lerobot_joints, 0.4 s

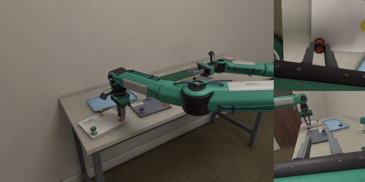R joints 63 11 -67 63 -35 35 -87, 735 156 147, 17 99 0, 99 -17 1, 40. L joints 78 49 -72 34 79 -88 -104, 695 661 42, 0 -1 -100, 100 4 0, 24. Torso joints 561. Camera -41 1001 590, 77 -45 -46, -52 -85 -3
{"right_j1.pos": 62.8, "right_j2.pos": 10.5, "right_j3.pos": -66.6, "right_j4.pos": 62.7, "right_j5.pos": -35.0, "right_j6.pos": 34.7, "right_j7.pos": -86.6, "right_grip.pos": 36, "left_j1.pos": 78.0, "left_j2.pos": 49.3, "left_j3.pos": -72.3, "left_j4.pos": 34.4, "left_j5.pos": 78.8, "left_j6.pos": -88.3, "left_j7.pos": -103.6, "left_grip.pos": 22, "t1.pos": 560.6}

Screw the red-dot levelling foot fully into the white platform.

{"right_j1.pos": 62.8, "right_j2.pos": 10.6, "right_j3.pos": -66.6, "right_j4.pos": 62.7, "right_j5.pos": -35.0, "right_j6.pos": 34.6, "right_j7.pos": -86.6, "right_grip.pos": 36, "left_j1.pos": 77.5, "left_j2.pos": 49.6, "left_j3.pos": -71.0, "left_j4.pos": 35.3, "left_j5.pos": 78.0, "left_j6.pos": -88.3, "left_j7.pos": -154.8, "left_grip.pos": 18, "t1.pos": 560.6}
